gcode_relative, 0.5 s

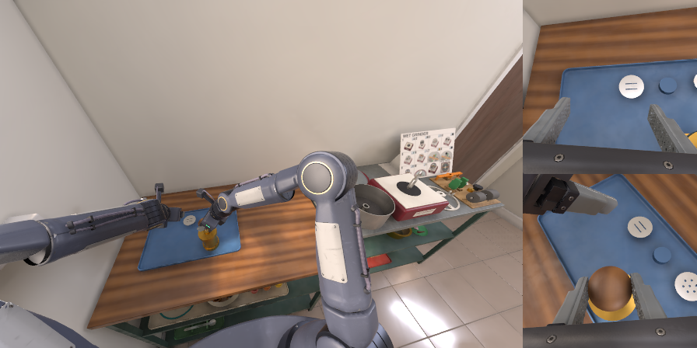R 504 115 168, 30 55 -78, 88 -48 0, 46. L 556 247 193, 63 12 -76, -7 -98 -21, 88. Base. Camera 57 -17 755, 75 -17 -64, -21 -98 0

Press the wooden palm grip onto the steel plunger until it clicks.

T1 G91 G1 X-0.2 Y0.4 Z-15.5 A0.0 B0.0 C0.0 S33.6
T2 G91 G1 X-0.5 Y0.0 Z0.3
